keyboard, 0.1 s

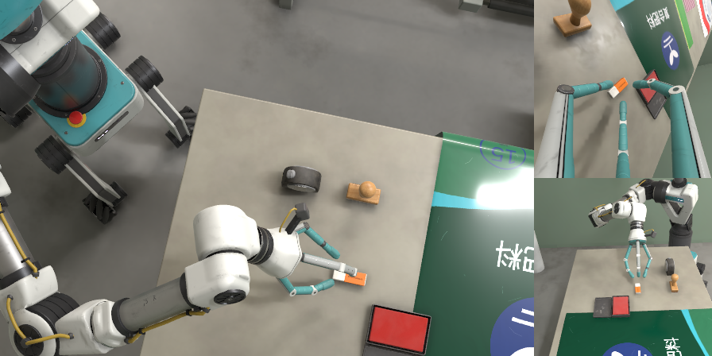R 137 1231 52, 68 72 -15, 15 -34 -93, 43, tips 0 -28 199, 24 14 199, -24 14 199. Camera 1292, 1 98 17, 100 -1 0

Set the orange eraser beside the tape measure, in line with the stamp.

> s1
